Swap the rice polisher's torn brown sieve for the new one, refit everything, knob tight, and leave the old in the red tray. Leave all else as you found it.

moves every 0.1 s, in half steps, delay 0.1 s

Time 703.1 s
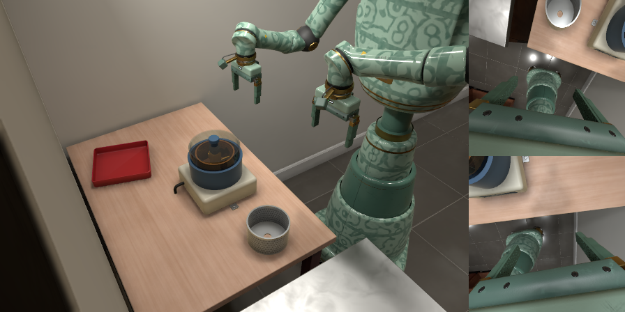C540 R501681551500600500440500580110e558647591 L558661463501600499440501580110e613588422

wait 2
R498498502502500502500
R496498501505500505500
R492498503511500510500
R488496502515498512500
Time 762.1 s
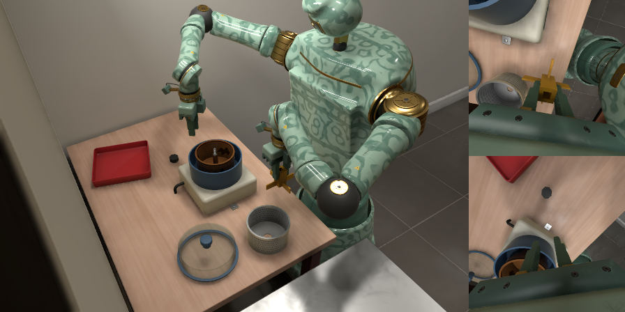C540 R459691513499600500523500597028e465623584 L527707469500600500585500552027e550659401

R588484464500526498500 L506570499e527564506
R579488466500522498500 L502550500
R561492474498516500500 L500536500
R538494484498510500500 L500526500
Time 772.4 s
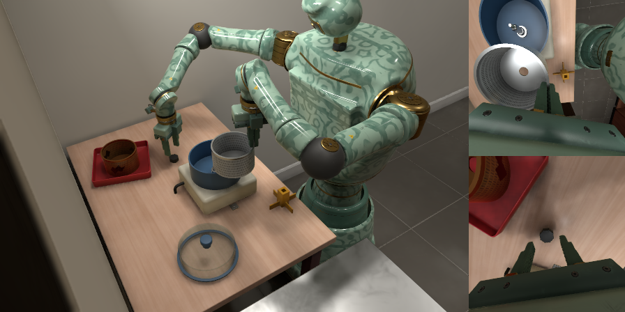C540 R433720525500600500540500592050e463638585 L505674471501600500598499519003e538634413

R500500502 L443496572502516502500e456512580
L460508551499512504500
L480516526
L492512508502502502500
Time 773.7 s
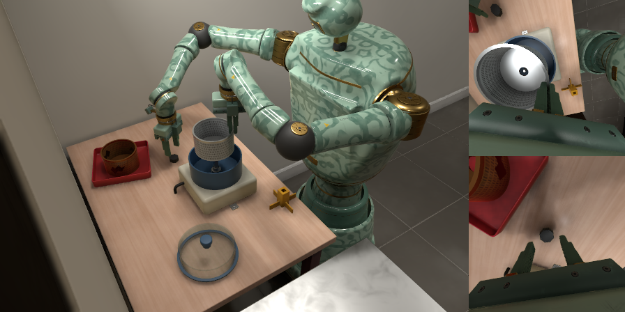C540 R434720525500600500540500592050e462638585 L490677490500600500600500504003e527639431

L502550500
L502552500
L500550500e504548501
L502548500e504548501
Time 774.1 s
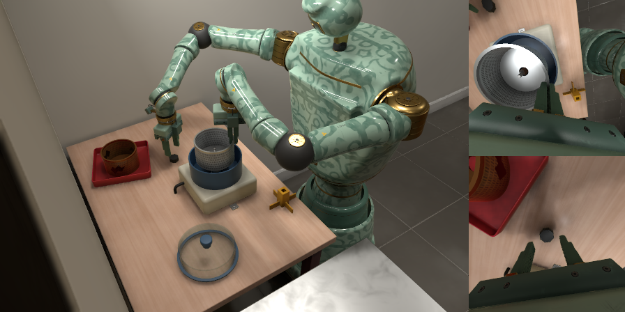C540 R434720524500600500539500592050e462638585 L490687490500600500600500504003e528647430

L502538500e504536501
L502530500e504526501
L500520500
L500514500
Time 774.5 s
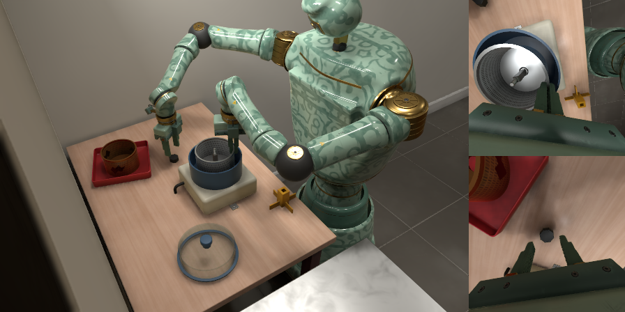C540 R433720524500600500539500592050e462638585 L490696490500600500600500504003e529655430

hold
hold
L502502500500500500514
hold
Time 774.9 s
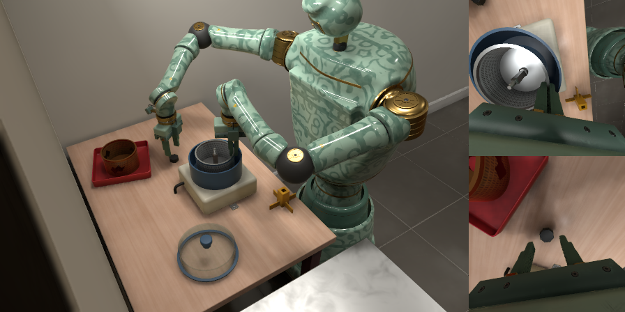C540 R434720524500600500539500592050e462638585 L490698490500600500600500504003e529657430

hold
hold
L500496500
L500486500
L504474499500498500500
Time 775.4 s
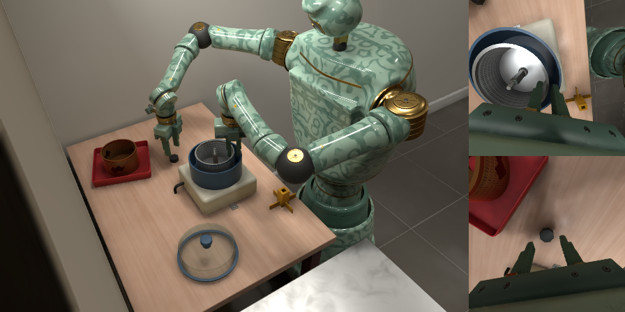C540 R434720524500600500539500592050e462638585 L490698490500600500600500504017e529657430

L518460492500494500500
L535456481500490500533
L560474468500484500500
L579500458500476500500e535490434
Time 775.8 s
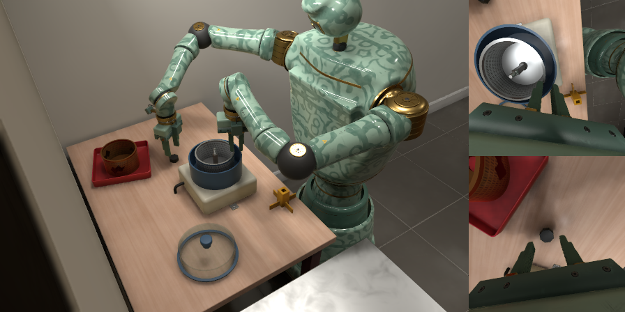C540 R434720525500600500539500592050e462638585 L493691488500600500600500508026e529650427

L586526455500472498500e541510433
L583544457500468498500e544522438
L581554458500468498500e547530443
L579558458500470498500e551534446
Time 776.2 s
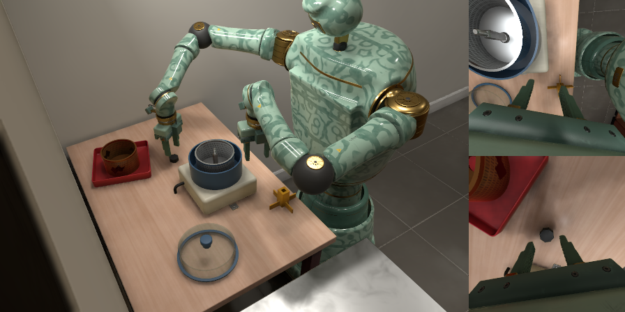C540 R434720524500600500539500592050e463638585 L510695479499600500596501527050e538651413

L576558459500472498500e552536450
L567550464500474498500e550532460
L549534474498480498500e537522471
L532522485498488498500
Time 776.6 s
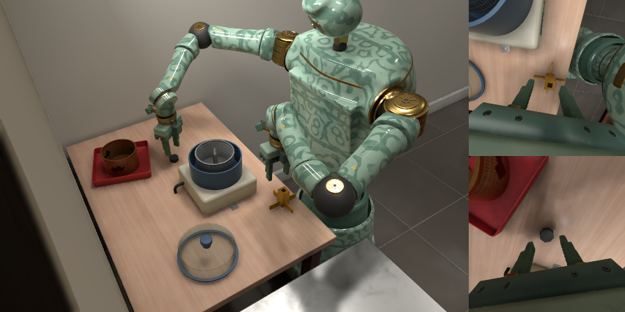C540 R434720524500600500539500592050e462638585 L525707471499600501588501547050e549658402

L513510495
hold
L502498500
hold
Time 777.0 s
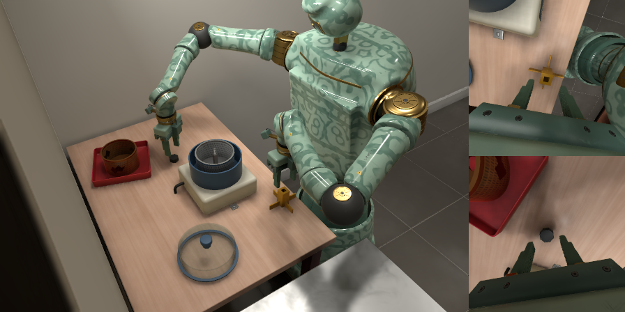C540 R434720524500600500540500592050e462638585 L529710469500600500586500552050e552660400

L502500500
L500510500
L498520500
L498534500
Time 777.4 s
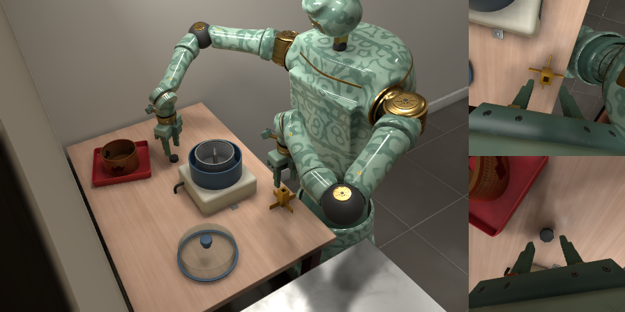C540 R434720524500600500539500592050e462638585 L529710469500600500586500551050e552661400

L500544500
L500550500
L500548500
L500538500
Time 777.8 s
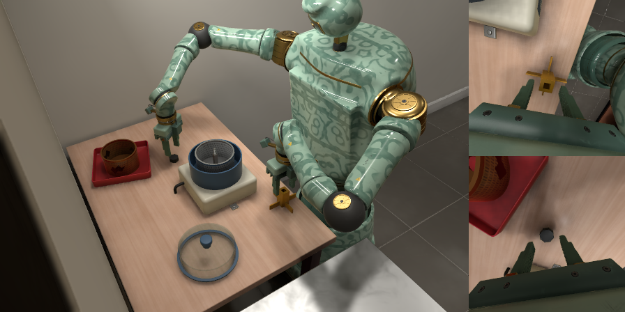C540 R434720524500600500539500592050e462638585 L529719468500600500586500551050e554668401

L500526500e516530503
L502514500e512520503
Le504508501
hold
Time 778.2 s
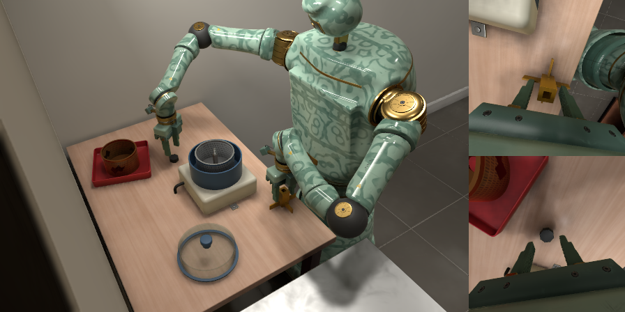C540 R434720524500600500540500592050e463638585 L529725468501600500586500551050e557674402

L500498500500500500460
L500498500500500500460
L500498500500500500462
hold
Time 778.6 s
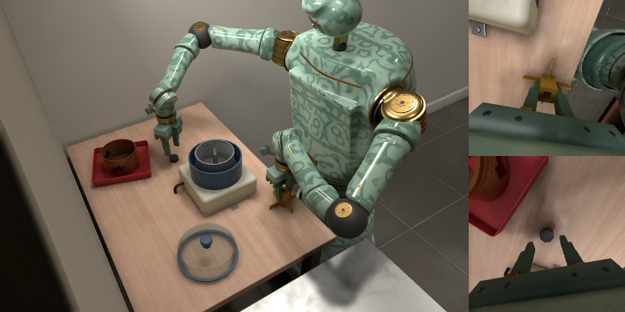C540 R434720524500600500539500592050e462638585 L529726468500600500586500551027e557674402

hold
hold
L502486500
L502468500
L500444502
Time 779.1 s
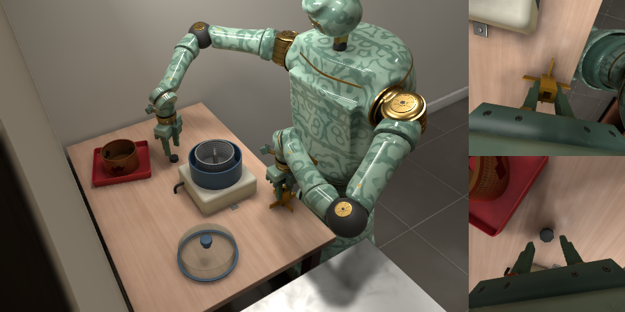C540 R434720524500600500539500592050e462638585 L529724468500600500586500551027e557673402

L495422503
L486404507
L475398511e463414508
L455402519e458422524
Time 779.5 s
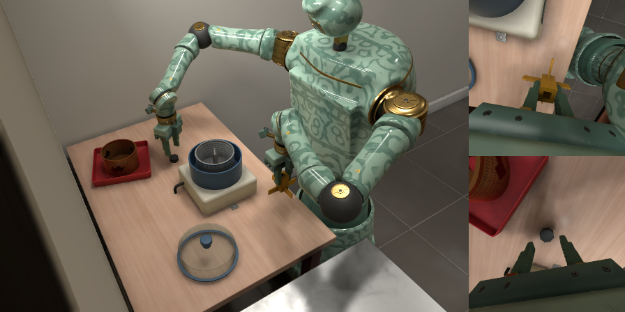C540 R434720524500600500539500592050e462638585 L527706469500600500586500551027e551659401

L437412525
L426420529
L419424531
L412442536
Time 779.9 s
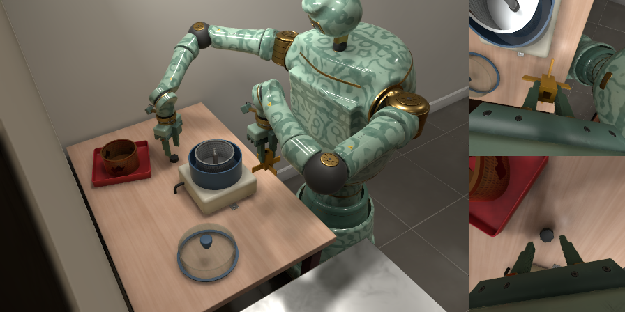C540 R434720524500600500539500592050e462638585 L513688474501600500586499551027e541643407

L406458539e455484566
L399474539
L397484539
L402492538
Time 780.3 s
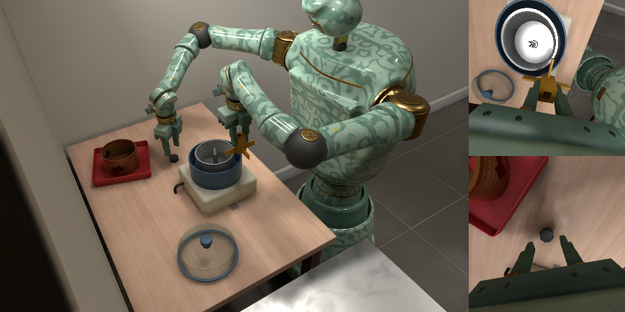C540 R434720524500600500539500592050e462638585 L492679483502600500586499551027e532637421

L410500536
L440510524
L467516511
L487512501
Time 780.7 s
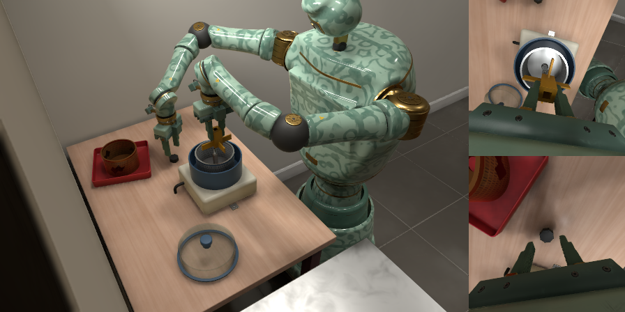C540 R433720525500600500539500592050e462638585 L476680489501600500586499551027e525637437

hold
hold
L502500500
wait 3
L500500500
hold
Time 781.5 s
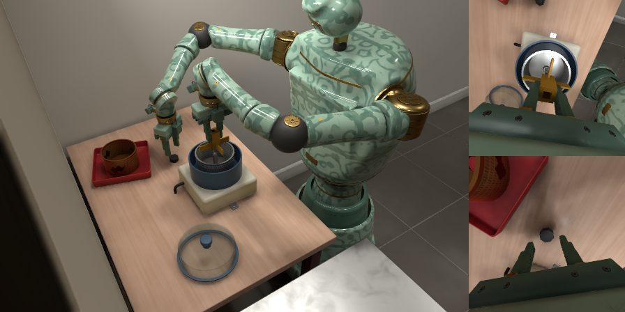C540 R434720525500600500540500592050e462638585 L475681489500600500586500551027e525639438

hold
hold
R502510500 L502502500
R502522500 L502506500
R500538500 L500514498
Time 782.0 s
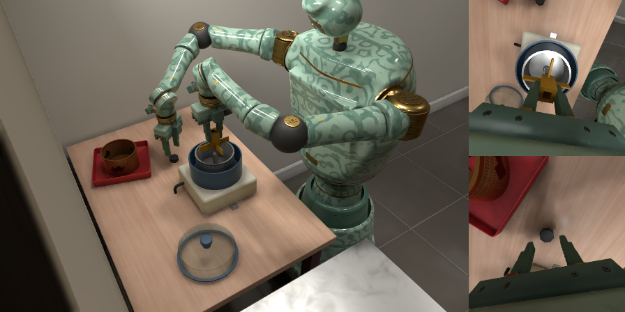C540 R434721525500600500540500592050e462638585 L475681489500600500586500551027e525639438

R500546500 L500524498
R502542500 L502530500
R502530500500500502460 L502530502
R502514500500500502460 L502526500
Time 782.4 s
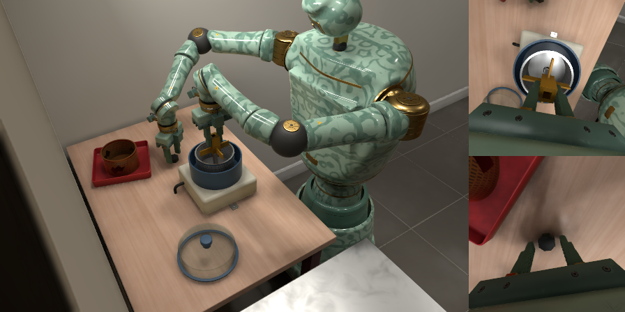C540 R434729525500600500540499592050e462643583 L475685489500600500586500551027e525642438

R502504500500500500460 L502518500
R500500500 L502510500
hold
hold
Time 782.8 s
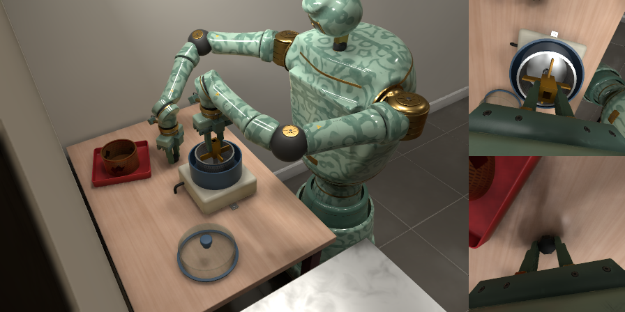C540 R434731525500600500540500592030e462644583 L475691489500600500586500551027e525645437

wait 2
L502506500
L502518500e502520500
L502532500e502532500
L502538500
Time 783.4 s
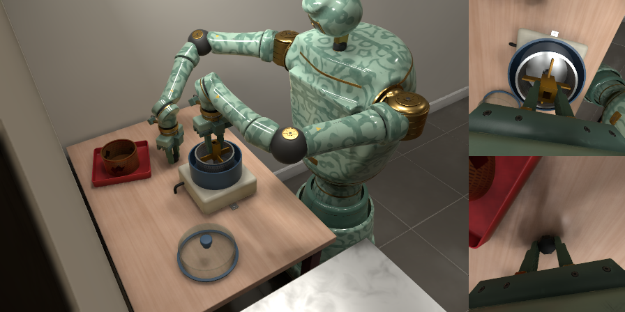C540 R434731525500600500539500592030e462644583 L475693489500600500586500551027e525647438

L502536500
L502528500
L502522500
L502516500
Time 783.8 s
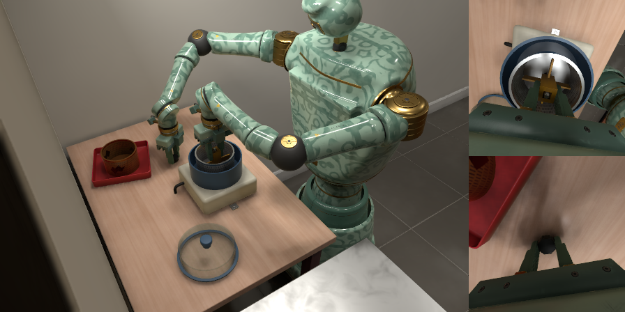C540 R434731524500600500540500592030e462644583 L475700489500600500586500551027e526653438

L502508500
hold
hold
R502488500 L502500500500500500523
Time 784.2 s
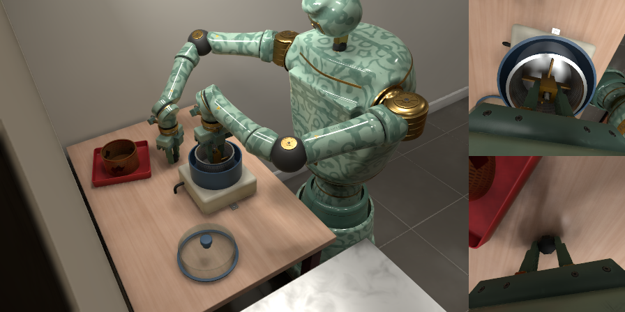C540 R434731524500600500540500592030e462644583 L475702489500600500586500551027e526654438

R502472498
R502448498
R505432497500496500500 L500496500
R512424492500484500500 L500488500
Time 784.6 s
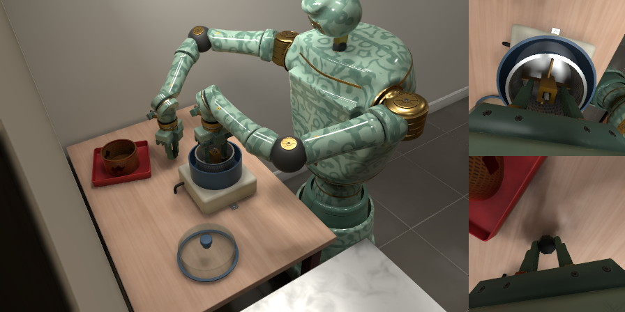C540 R434724524500600500539500592030e462641584 L475702489500600500586500551050e526654438

R518426485500470500500 L502474500
R525434479500466498500 L502454500
R530444476500466498500 L501438496500500500506
R535446473500464500500 L499438477
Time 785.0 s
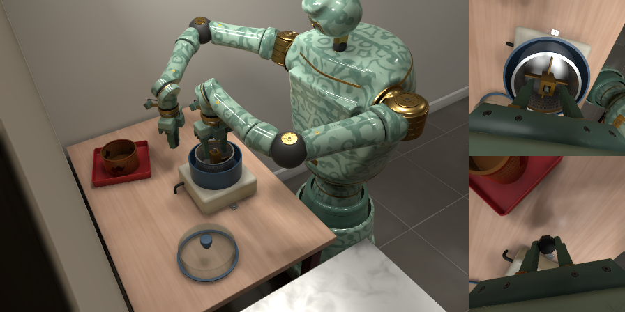C540 R438709521500600500520500598030e463634586 L475695489500600500586500551055e525651438

R537446469500464500500 L498450452
R541446464500464500500 L496474423
R541448464500464498500 L496498405
R540454468500466498500 L494516396
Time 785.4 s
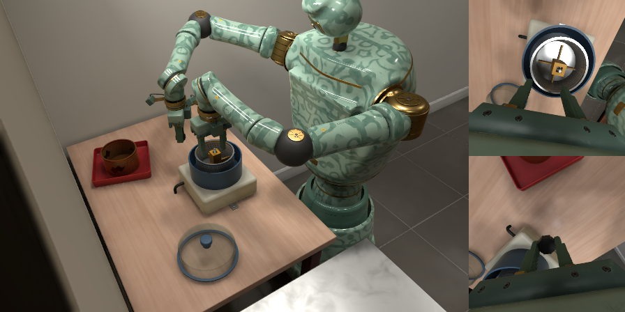C540 R446698514499600500493500600030e463628583 L474687477500600500586500551056e527644431

R537460469500468500500 L494524396e530534445
R542464466500468500500 L496530399
R547470461500466500500 L495534401
R555476457500464500500 L495538401
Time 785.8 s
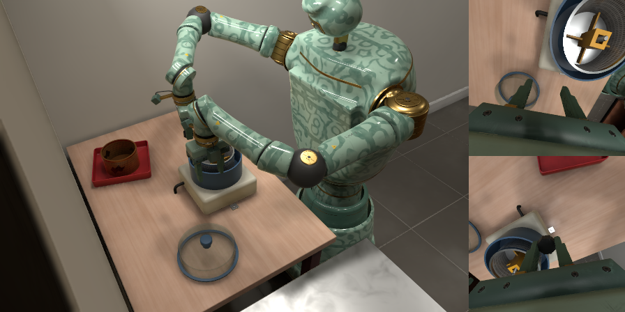C540 R453691508500600500472500596030e463622579 L473691458501600501586499551056e533650419

R555480453500464500500e499478459 L495538403
R555484455500466498500e500480455 L495538403500498502500
R552488458498468498500e501484459 L494536405
R550494460498468500500e501488457 L495536411
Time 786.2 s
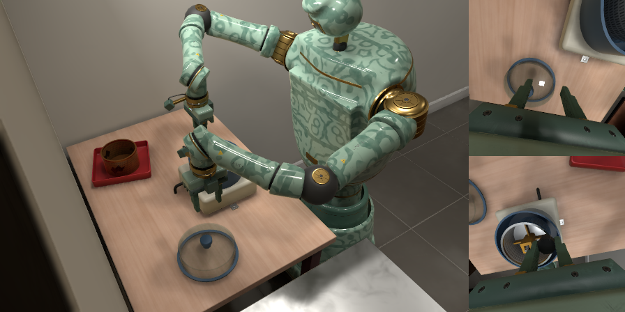C540 R466686498500600501446499584030e463618570 L472701434500600501586499552056e539656412

R547496461500468500500e500494455 L497528421
R539502472500476500500e499500467 L497520446
R525506481498486500500 L499512467498500502500
R510506492 L499506485
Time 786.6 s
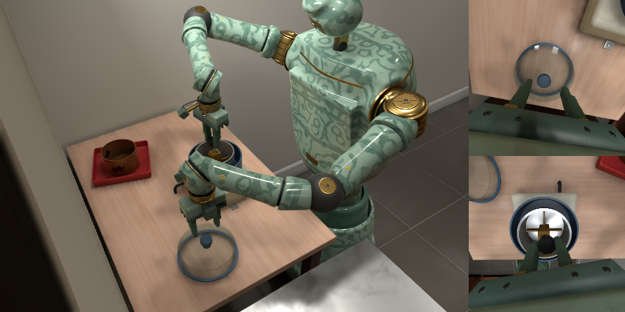C540 R475686490499600500430499571030e463616561 L472707420500600501586499552056e542660410

R502500498500498500500
hold
hold
hold
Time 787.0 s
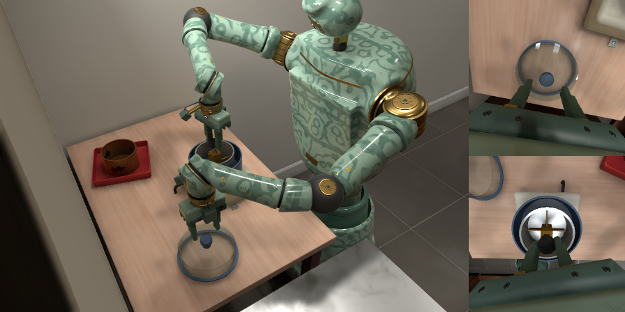C540 R475687490500600500429500570030e463617560 L471707419500600500586500552056e543660409

hold
hold
L500498502
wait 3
R502502500 L502510500
R502504500 L502524500
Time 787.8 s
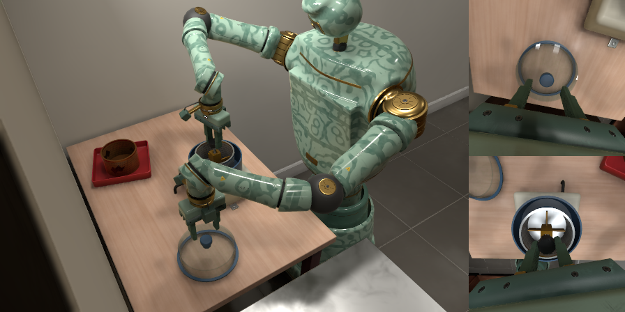C540 R475687490500600500429500570030e463617560 L471707419500600500586500552056e542660409

R500508500 L500540500
R500510500 L500550500
R500514500 L502546500
R502514500 L502532500500500500460
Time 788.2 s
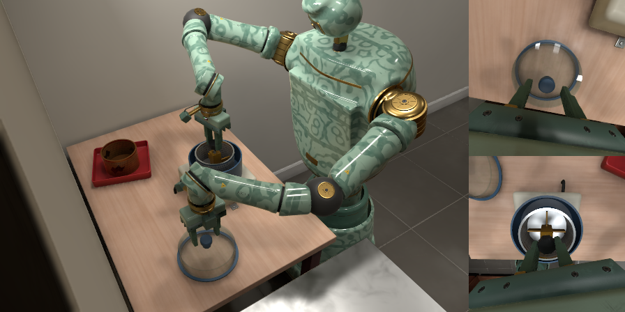C540 R475688490500600500429500570030e463618559 L471713419500600500586500552056e543665410

R502514500 L500514500500500500460
R502512500 L500504502500500500460
hold
L502502500
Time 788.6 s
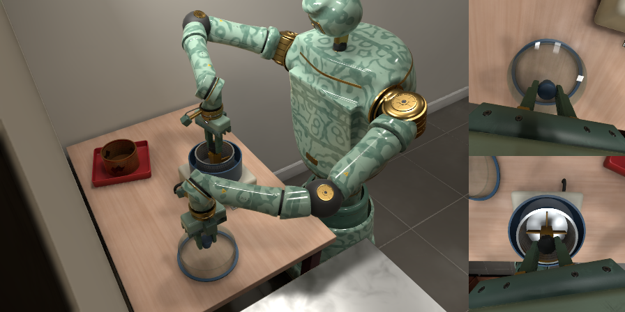C540 R475691490499600500429500570030e462619559 L471719419500600500586500552033e543667411

hold
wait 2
R500504500500546498500
R500504500500592498500
R500504500500612500500 L500502500
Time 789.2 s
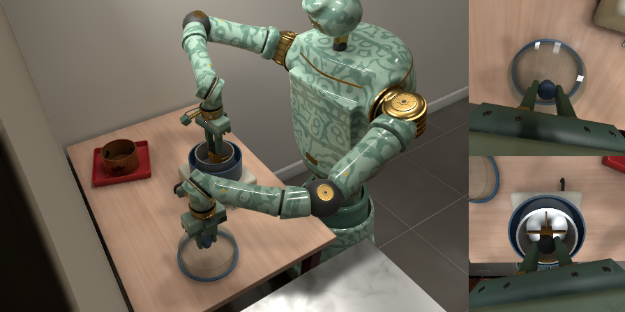C540 R475691490500600500438500578030e462620559 L471719419500600500586500552033e543667411

R500504500500614500500
R500502500500616500500
R500502500500618500500
R500502500500614500500
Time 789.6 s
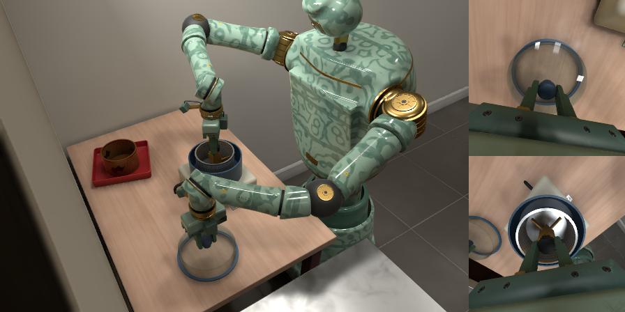C540 R475691490500600500516500599030e461622559 L471719419500600500586500552033e543667411

R500502500500614500500
R500502500500614500500
R502502500500616500500
R502502500500616500500
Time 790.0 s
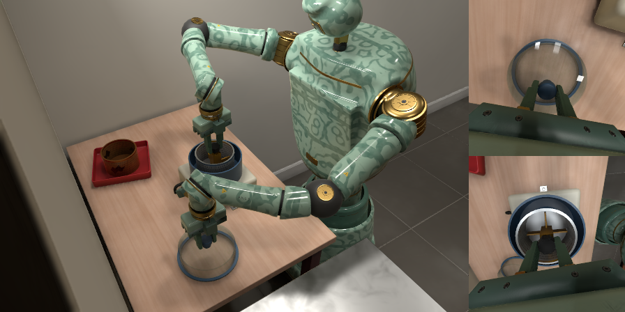C540 R475691490500600500584500555030e461626560 L471719419500600500586500552033e543667411

R502502500500616500500
R502502500502614500500
R502502500502616500500
R502502500500616500500
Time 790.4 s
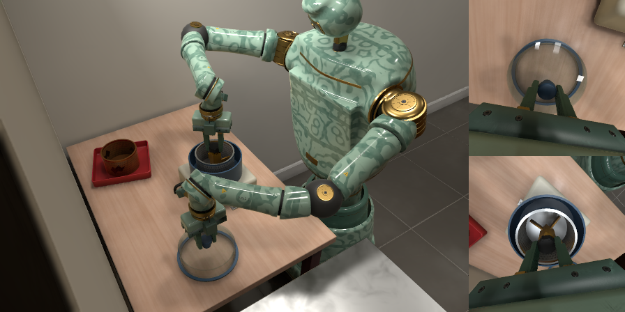C540 R475691490500600500597500475030e460629560 L471719419500600500586500552033e543667411

R502502500500616500500
R502502500502616500500
R502502500502616500500
R502502500502616500500
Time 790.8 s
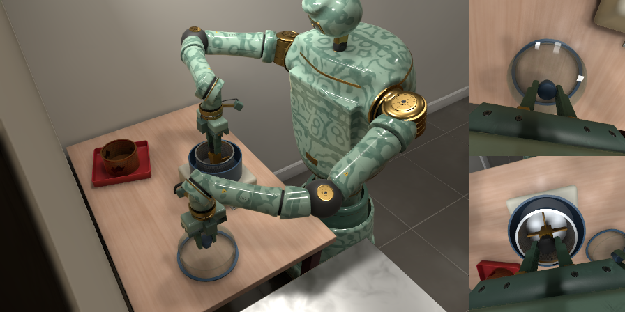C540 R475691490500600500546500411030e459634560 L471719419500600500586500552033e543667411

R502502500502614500500
R502502500502614500500
R502502500502614498500
R502502500500614498500
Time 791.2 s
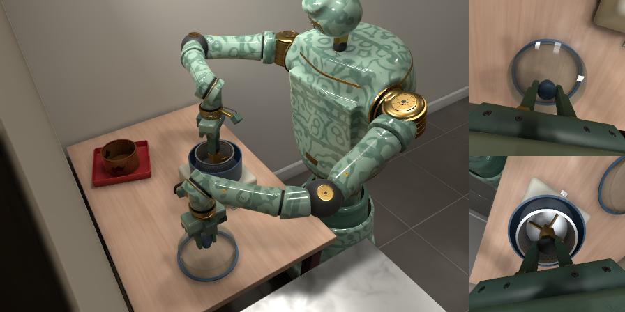C540 R475691490499600499464499407030e459638560 L471719419500600500586500552033e543667411

R502502500502616498500
R502502500502616498500
R502502500500608498514
R502502500500568498500
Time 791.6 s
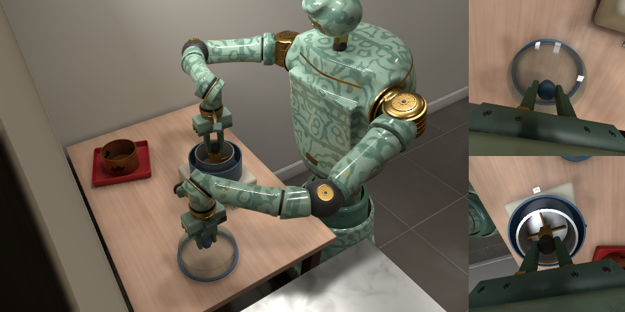C540 R475691490499600500407499464030e459644560 L471719419500600500586500552033e543667411

hold
R502498500500504500500
R502498500500494500500
R500500500500454500500
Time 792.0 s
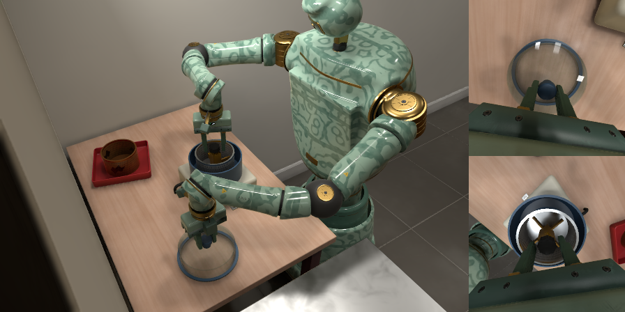C540 R475692490500600500400500493044e459646560 L471719419500600500586500552033e543667411

R500500500500410500500
R500498500500392500500
R502498500500388500500
R500500500500386500500
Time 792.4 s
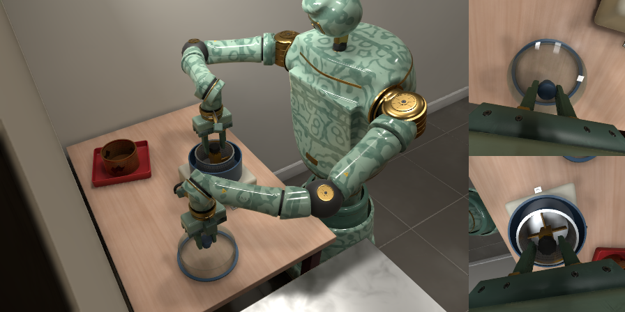C540 R475692490500600500417500443044e459643560 L471719419500600500586500552033e543667411

R500500500500386500500
R500498500500386500500
R502498500500388500500
R502498500498388500500
